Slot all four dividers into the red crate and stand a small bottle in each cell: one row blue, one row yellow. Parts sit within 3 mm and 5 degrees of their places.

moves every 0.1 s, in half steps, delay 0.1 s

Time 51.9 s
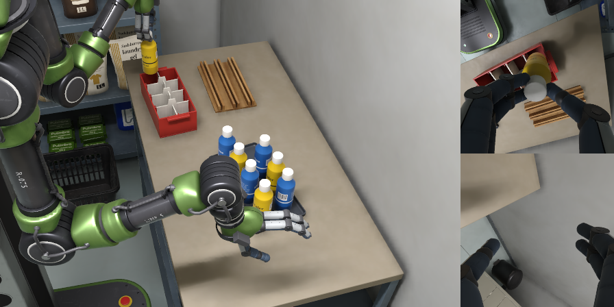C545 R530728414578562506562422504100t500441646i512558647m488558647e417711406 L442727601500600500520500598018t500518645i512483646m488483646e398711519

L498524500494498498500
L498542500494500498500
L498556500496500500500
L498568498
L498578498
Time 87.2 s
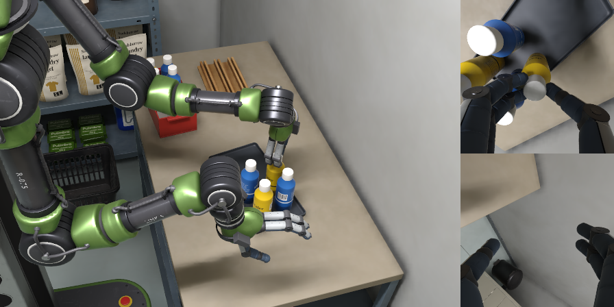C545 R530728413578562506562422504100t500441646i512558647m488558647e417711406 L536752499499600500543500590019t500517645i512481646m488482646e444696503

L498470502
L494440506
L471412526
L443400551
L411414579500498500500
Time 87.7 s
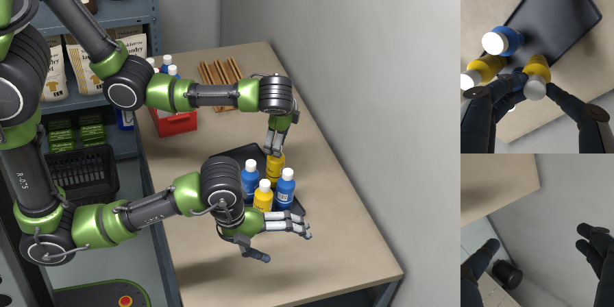C545 R530728413578562506562422504100t500441646i512558647m488558647e417711406 L532740503500600500543500590019t500517645i512481646m488482646e441699505

L390434597500496500500
L378456607
L374468612500496500500
L374476614500496502500
L374478612500496502500
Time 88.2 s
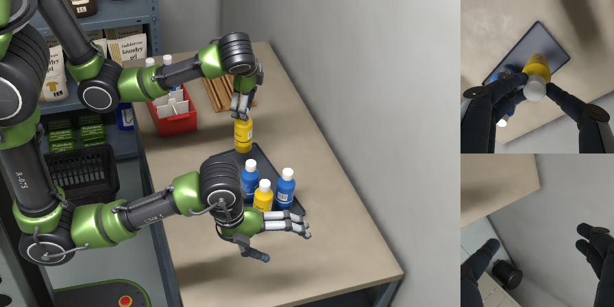C545 R530728413578562506562422504100t500441646i512558647m488558647e417711406 L508730525501600500541500591019t500517645i512481646m488482646e421707513

L374480612500496502500
L372478612502496502500
L372480612502496502500
L372478612502496500500
L374480612500496500500
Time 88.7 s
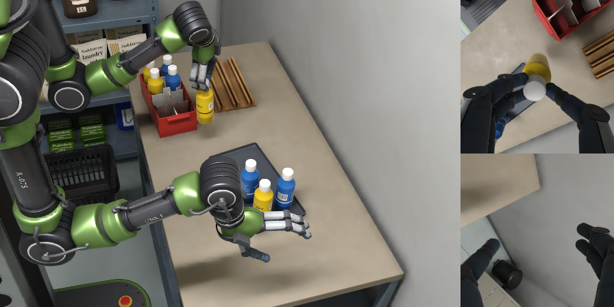C545 R530728413578562506562422504100t500441646i512558647m488558647e417711406 L481726548500600500539500592018t500517645i512481646m488482646e400711516

L374480610500496500500
L378486607502496502500
L384496603502496502500
L407510582
L433520558
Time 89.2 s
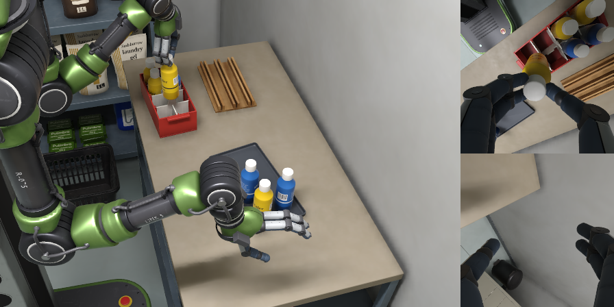C545 R530728414578562506562422504100t500441646i512558647m488558647e417711406 L457724570500600499536501593018t500517645i512481646m488482646e389711510

L464518530
L483510513
hold
hold
hold
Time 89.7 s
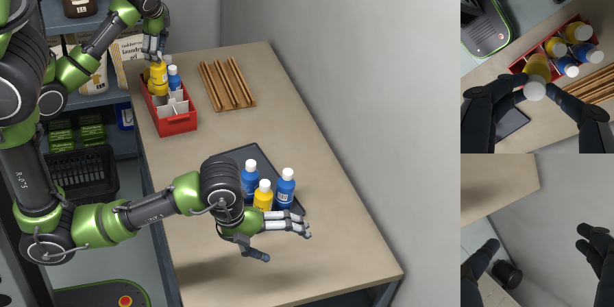C545 R530728414578562506562422504100t500441646i512558647m488558647e417711406 L452727574499600500536501593018t500517645i512481646m488482646e388711508

L500512502498500502500
L502528504496500506500
L502546504
L500560502t500486495i500513495m500513495
L498572498
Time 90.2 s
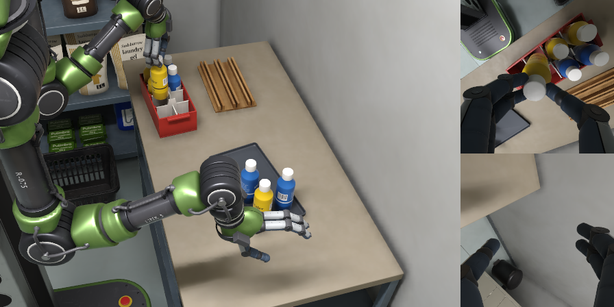C545 R530728414578562506562422504100t500441646i512558647m488558647e417711406 L453733575497600498536503593018t500517645i512481646m488482646e388711508

L498578498
L498578498
L498572500
L498556500
L498538498
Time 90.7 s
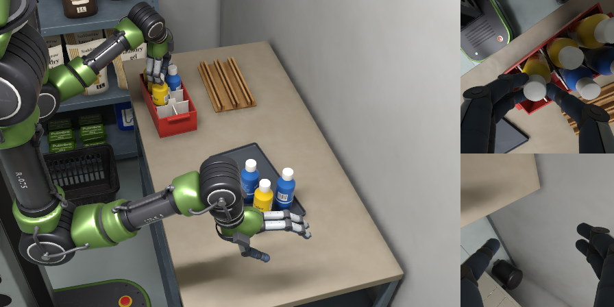C545 R530728413578562506562422504100t500441646i512558647m488558647e417711406 L453749575496600498536503593018t500517645i512481646m488483646e384710505

L498520498
hold
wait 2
L498496500
hold
L498496500498500500500
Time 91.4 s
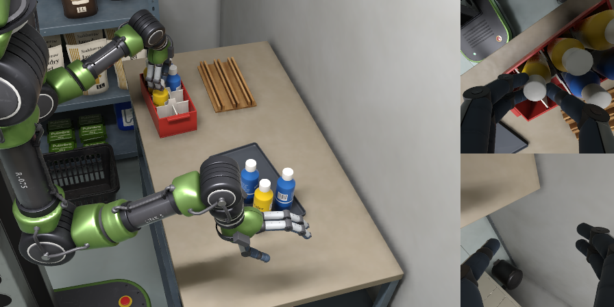C545 R530728413578562506562422504100t500441646i512558647m488558647e417711406 L453752575497600498536503593018t500517645i512481646m488483646e383710504

L498496498
hold
hold
hold
L498502500500502500500t500493498i500506498m500506498
L498504500t500499500i500501500m500501500
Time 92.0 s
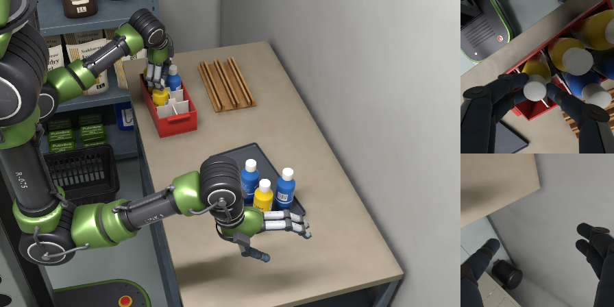C545 R530728414578562506562422504100t500441646i512558647m488558647e417711406 L453752575496600497536504593018t500517645i512481646m488483646e383710505

L498502500500504500500t500501500i500498500m500498500
Lt500503500i500497500m500497500
L498498498t500504500i500497500m500496500
L498490498t500509500i500492500m500492500
L498466498t500510500i500490500m500491500
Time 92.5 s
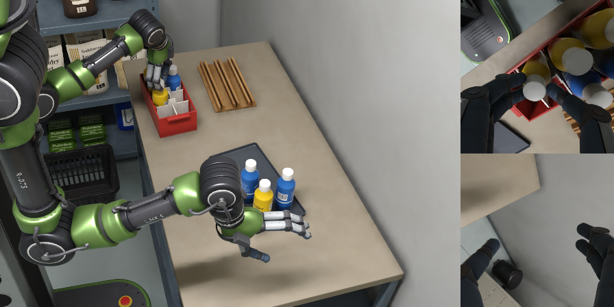C545 R530728413578562506562422504100t500441646i512558647m488558647e417711406 L453752575496600497538504593026t500521645i512477646m488479647e383710504

L504442492i500493500m500493500
L530436460500504500500i500498500
L559444420500506500500m500499500
L586468389500510500500
L599486372500512498500
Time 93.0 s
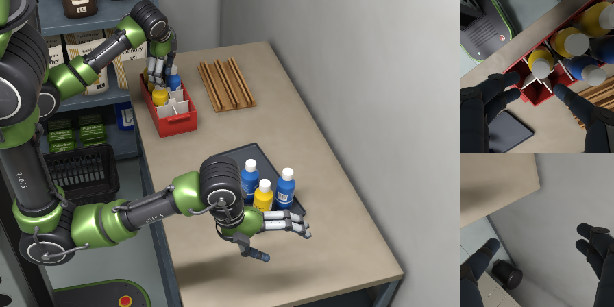C545 R530728414578562505562422504100t500441646i512558647m488558647e417711406 L461741564496600498540504591042t500530645i512470646m488471647e384710508

L602500368500516498500
L602504364500516498500
L602506364500518496500
L602506364500518496500
L604506366500518496500
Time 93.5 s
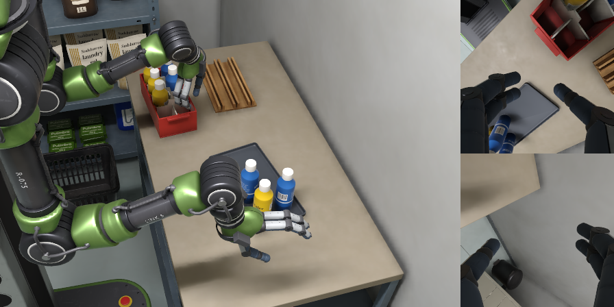C545 R530728414578562505562422504100t500441646i512558647m488558647e417711406 L481742539497600499550502587042t500530645i512471646m488471647e393711514

L604506366500518498500
L604506364498518498500
L604504364498516498500
L600504368498514496500
L595504374500512496500
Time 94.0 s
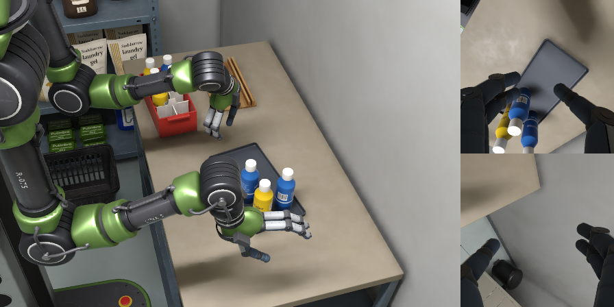C545 R530728413578562505562422504100t500441646i512558647m488558647e417711406 L504743511498600500560501580042t500530645i512471646m488471647e414709510

L578502397500510498500
L558500422
L533500456498504498500
hold
hold
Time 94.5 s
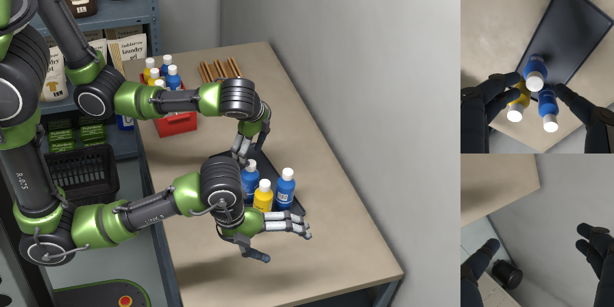C545 R530728413578562506562422504100t500441646i512558647m488558647e417711406 L518744493499600500565500576042t500530645i512471646m488471647e426705504

hold
hold
hold
hold
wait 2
L498500502
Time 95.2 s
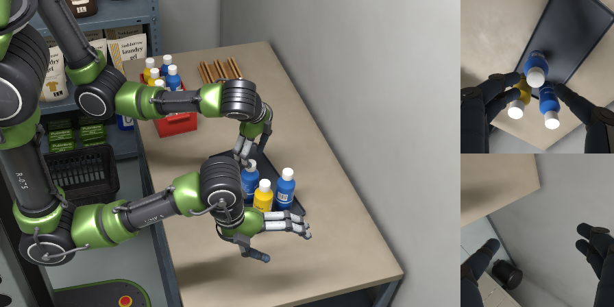C545 R530728413578562506562422504100t500441646i512558647m488558647e417711406 L518744493500600500565500576042t500530645i512471646m488471647e426705505

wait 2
L494518500t500495500i500505500m500505500
L492536498
L492546498m500505500
L496540500t500495500i500505500m500505500
L498524500t500495500i500505500m500505500
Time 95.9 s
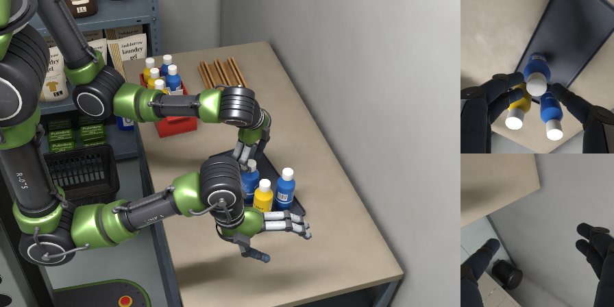C545 R530728413578562506562422504100t500441646i512558647m488558647e417711406 L518750492500600500565501576032t500525645i512476646m488476647e424706505

Lm500505500
Lt500495500i500505500m500505500
Lt500495500i500505500m500505500
Lt500501500m500505500
Lt500501500i500505500m500500499
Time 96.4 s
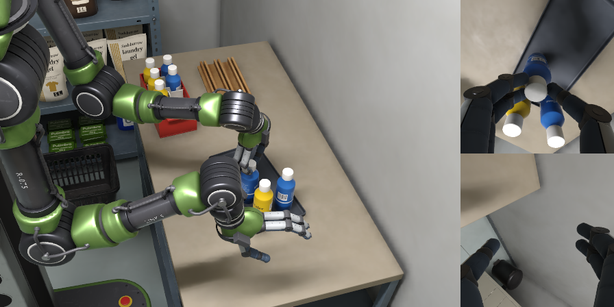C545 R530728413578562506562422504100t500441646i512558647m488558647e417711406 L518752492500600500565500576022t500521646i512482647m488482647e424706505

Lt500495498i500502499m500503498
Lt500487496i500505498m500506498
Lt500483494i500508497m500510497
L498494502t500488496i500507497m500509498
L496470502i500508497m500510497
L492442508
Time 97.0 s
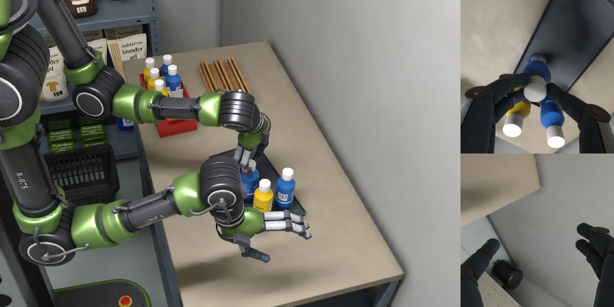C545 R530728413578562506562422504100t500441646i512558647m488558647e417711406 L518752492500600500565501576019t500518645i512482646m488482647e424706505

L474424542502496498500
L451420581502492500500
L429436616500488500500t500489496i500510497m500511496
L418450633500486500500t500487495i500511496m500512496
L412462641500484500500t500485494i500512495m500514495
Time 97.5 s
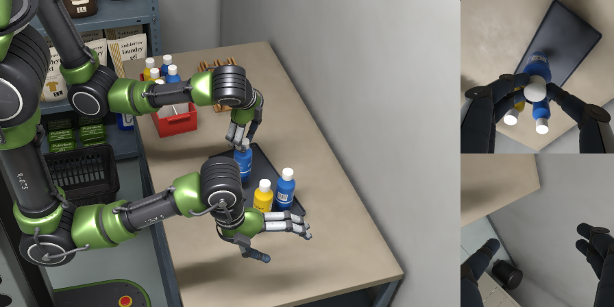C545 R530728413578562506562422504100t500441646i512558647m488558647e417711406 L510738506500600500562500579019t500518645i512482646m488482647e416708510

L410466644500482500500
L412466643502480502500
L412468643502480502500
L412468643502480502500
L412468641502480500500
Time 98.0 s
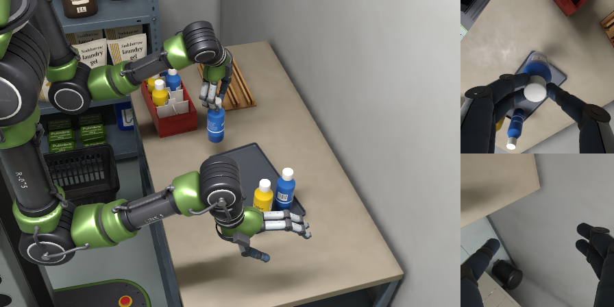C545 R530728413578562506562422504100t500441646i512558647m488558647e417711406 L491731536500600500550500586018t500518645i512483646m488482646e403711515

L412468643502482500500
L412470643502484500500
L414474641502484502500
L418484633502486502500
L432500608502490502500
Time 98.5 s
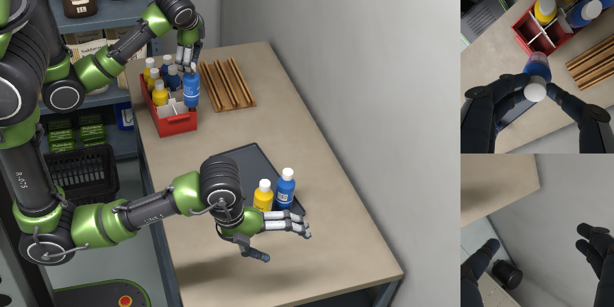C545 R530728414578562506562422504100t500441646i512558647m488558647e417711406 L473725566500600499539500592018t500518645i512483646m488482646e399711516

L452514577502494500500
L472516542
hold
hold
L498498500
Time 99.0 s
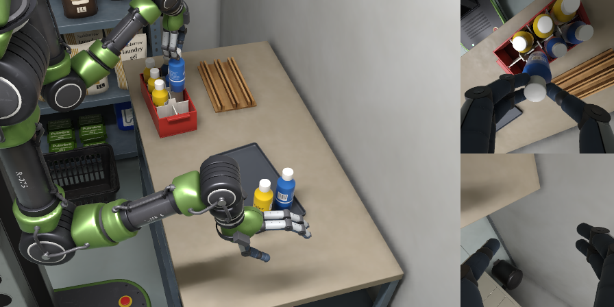C545 R530728414578562506562422504100t500441646i512558647m488558647e417711406 L465727579500600500536500593018t500518645i512483646m488482646e397711516

hold
hold
L500500502496500500500
L502502504492500498500
L502512502
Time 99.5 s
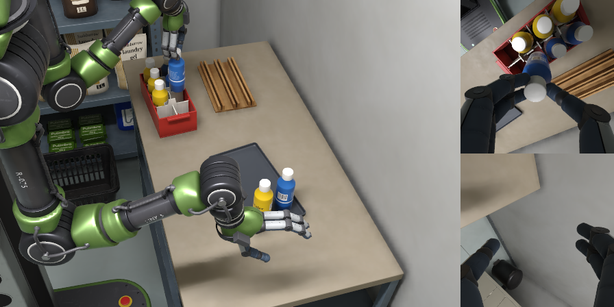C545 R530728414578562506562422504100t500441646i512558647m488558647e417711406 L465727580500600498536501593018t500518645i512483646m488482646e398711517

L500522500
L498538498
L498554498
L498570498
L498578500
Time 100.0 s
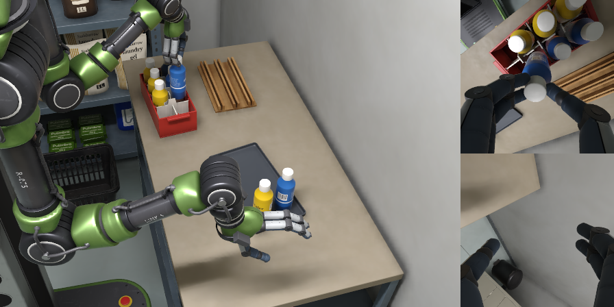C545 R530728414578562506562422504100t500441646i512558647m488558647e417711406 L466738580501600497536503593018t500518645i512483646m488482646e396711515

L498578498
L498572498
L498554498
L496538498
hold
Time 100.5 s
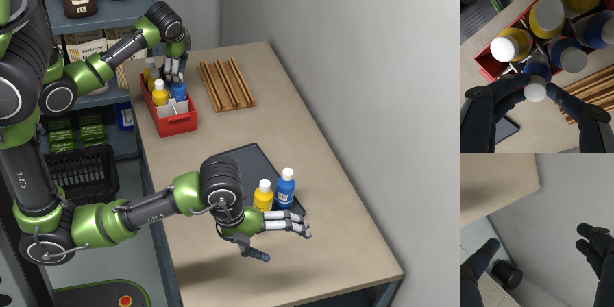C545 R530728414578562506562422504100t500441646i512558647m488558647e417711406 L465751580501600496536503593018t500518645i512483646m488482646e392711512

L498506500
hold
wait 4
L498496498
hold
hold
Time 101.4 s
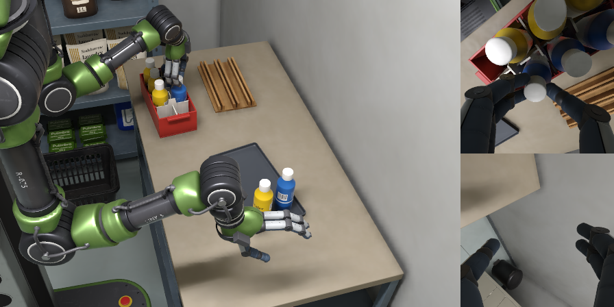C545 R530728414578562506562422504100t500441646i512558647m488558647e417711406 L466752580501600497536503593018t500518645i512483646m488482646e392711512

L498498498
Lt500486495
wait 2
L498500498500502500500t500493498i500506498m500507498
L498502498t500499500i500500501m500500501
L498502498500504500500t500501500i500498500m500498500
Lt500503500i500497500m500497500
L498498500t500504499i500497499m500496499
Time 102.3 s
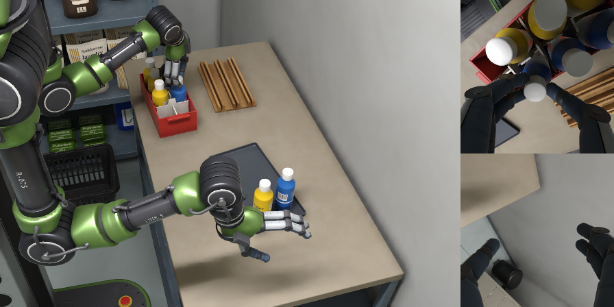C545 R530728413578562506562422504100t500441646i512558647m488558647e417711406 L465752579501600497537503593022t500519645i512481647m488481647e392711512

L498490500t500508500i500492500m500492500
L500466498t500509500i500491500m500491500
L505442488
L527436450m500497500
L551448407500502500500
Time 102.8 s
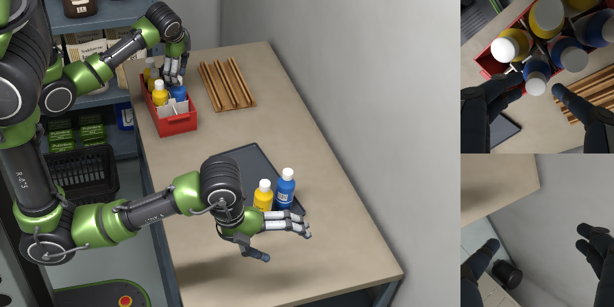C545 R530728414578562506562422504100t500441646i512558647m488558647e417711406 L467745577501600497537503593041t500529645i512472646m488471647e393711513

L569468374500504500500
L578484357500506500500
L581496353500506500500
L583502351500506500500
L583506351500506500500
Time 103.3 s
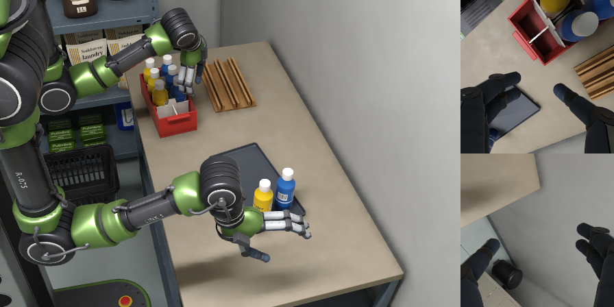C545 R530728413578562505562422504100t500441646i512558647m488558647e417711406 L482741552500600498540502591042t500530645i512471646m488471647e396711515

L583506351500508500500
L583506351500508500500
L583504351500508500500
L583504351500508500500
L583504351500508500500
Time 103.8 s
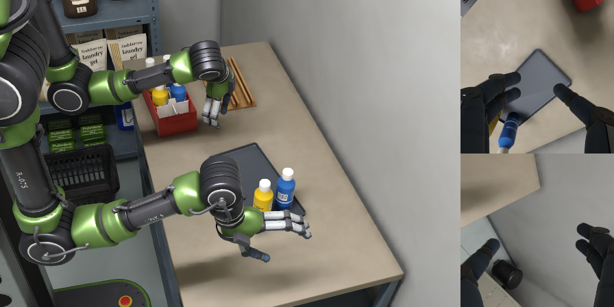C545 R530728413578562505562422504100t500441646i512558647m488558647e417711406 L500742521500600499545501589042t500530645i512471646m488471647e411710512

L581504353500506500500
L581502353500506498500
L580502355500506498500
L576502363500506498500
L561502386
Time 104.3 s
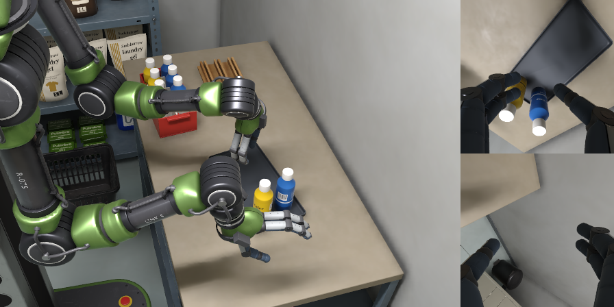C545 R530728413578562505562422504100t500441646i512558647m488558647e417711406 L518744489500600500549500587042t500530645i512471646m488471647e431703501

L545500415
L525500452
L511498479
hold
hold
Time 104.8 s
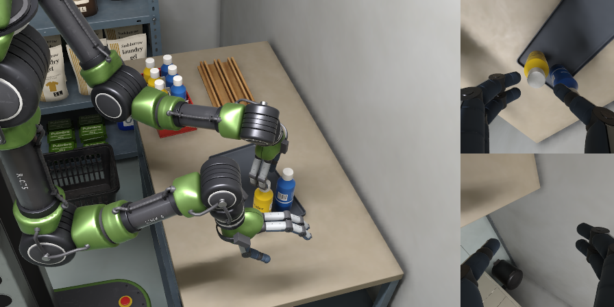C545 R530728413578562506562422504100t500441646i512558647m488558647e417711406 L526744475500600500550500586042t500530645i512471646m488471647e439698495

hold
hold
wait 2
L496500504
hold
hold
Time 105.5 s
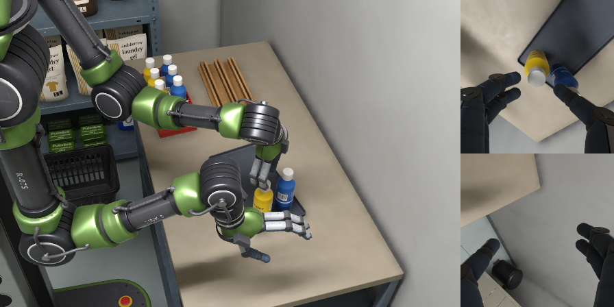C545 R530728413578562506562422504100t500441646i512558647m488558647e417711406 L526744475500600500551500586042t500530645i512471646m488471647e439698495

L498498502
hold
hold
L496518500500502500500t500496500i500504500m500505499
L496536498m500505499
L494546498t500496500i500504500m500505500
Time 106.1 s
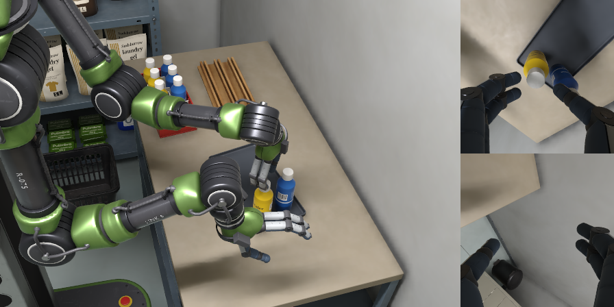C545 R530728413578562506562422504100t500441646i512558647m488558647e417711406 L526747475500600500551500586037t500527645i512473646m488474646e438698495

L496538500t500496500i500504500m500504500
L496524500t500496500i500504500m500504500
Lt500496500i500504500m500505500
Lt500496500i500504500
Lt500496500i500504500m500504500
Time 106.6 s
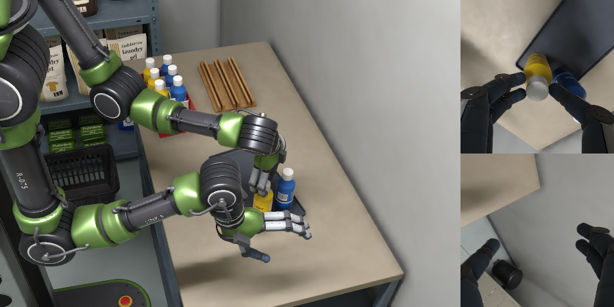C545 R530728413578562506562422504100t500441646i512558647m488558647e417711406 L526752475500600500551500586026t500522645i512479646m488480646e438698495

L498498502t500496500i500504500m500504500
Lt500501500i500504500m500504500
Li500504500m500499500
Lt500497499i500501499m500502499
Lt500489497i500504498m500505498
L498494502t500486495i500506497m500509497
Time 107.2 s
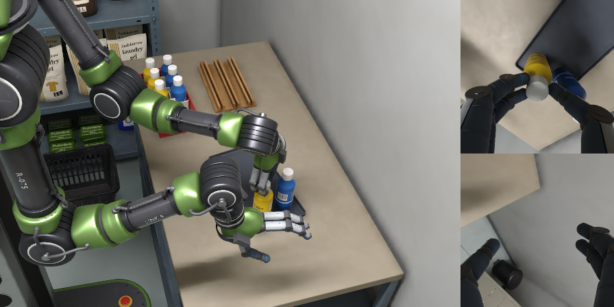C545 R530728413578562506562422504100t500441646i512558647m488558647e417711406 L526752475500600500551500586022t500521645i512482646m488482646e438698495

L498472502t500490497i500506498m500507498
L494444506t500491497i500508498m500509497
L476416527500498500500
L453404557500494500500t500491497
L427418588500490500500t500489496i500510497m500511497
